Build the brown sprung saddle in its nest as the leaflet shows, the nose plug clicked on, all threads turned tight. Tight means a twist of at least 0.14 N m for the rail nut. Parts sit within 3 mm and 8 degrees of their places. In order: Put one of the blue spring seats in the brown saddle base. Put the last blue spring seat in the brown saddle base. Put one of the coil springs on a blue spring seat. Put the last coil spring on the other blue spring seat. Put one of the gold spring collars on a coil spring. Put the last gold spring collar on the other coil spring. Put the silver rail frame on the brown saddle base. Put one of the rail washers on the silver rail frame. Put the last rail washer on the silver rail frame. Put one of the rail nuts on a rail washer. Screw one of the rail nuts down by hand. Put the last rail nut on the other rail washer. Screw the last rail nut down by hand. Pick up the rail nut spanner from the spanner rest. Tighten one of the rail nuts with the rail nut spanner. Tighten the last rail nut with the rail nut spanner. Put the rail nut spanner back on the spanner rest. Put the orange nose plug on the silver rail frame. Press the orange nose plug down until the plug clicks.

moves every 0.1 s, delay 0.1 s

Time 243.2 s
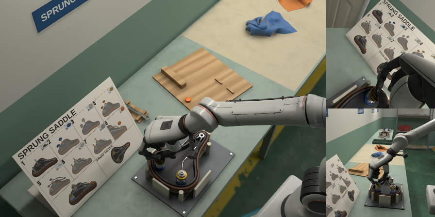C551 R498784431496600501404496527000t517553655i532579657m509563605r486558594l470556585e625685393

Rt507502499i495498499m500500501
Rt507503499
Rt504500500i498500500
Rt503498500i499503500
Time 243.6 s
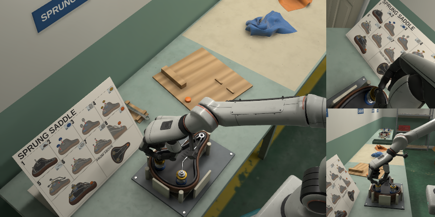C551 R498784431496600501404496527000t525550655i526581658m509563606r486558594l470556585e625685393

Rt501495499i499505499
Rt499496500i501504499
Rt493498500i506501500
Rt488503500i510497500
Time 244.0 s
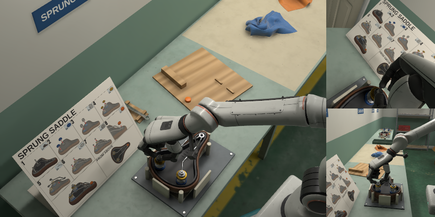C551 R498784431496600501404496527007t524546654i528585657m509563606r486558594l470556585e625685393

Rt487506500i511494500
Rt492507500i507494500
Rt498506500i502495500
Rt503506499i497495499
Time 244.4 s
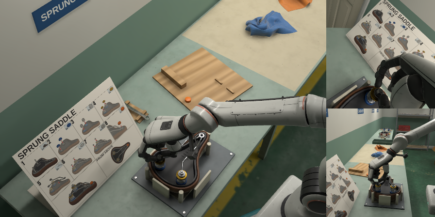C551 R498784431496600501404496527000t511552654i539579657m509563606r486558594l470556585e625685393

Rt505505499i496495498
Ri497497499
Rt504502499
Rt505501499i497499499
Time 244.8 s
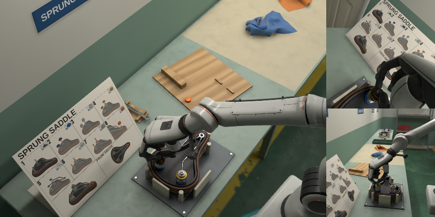C551 R498784431496600501404496527000t514555654i536577657m509563606r486558594l470556585e625685393

Rt506500499i496499498
Rt507500499i495499498
Rt508501499i495499499
Rt508502499i495498499
